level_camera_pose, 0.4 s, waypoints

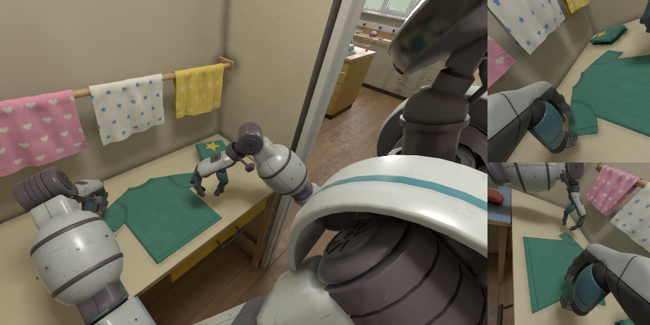R -48 624 616, 0 100 0, -100 0 -5, 30, tips 22 33 152, 30 82 154, 6 85 154. L -391 653 505, 0 100 0, 14 0 -99, 30, tips 22 -33 152, 30 -83 154, 6 -85 154. Base. Camera 1526, 7 61 79, 99 -12 0
R488656404500600500400500495030t500500500i500500500m500500500 L402663376500600500514500401030t500500500i500500500m500500500 B500500500

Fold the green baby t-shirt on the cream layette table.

R469663372500600499413500451036t499496500i500504500m500502500 L406667379500600500471500404036t499503500i500497500m500498500
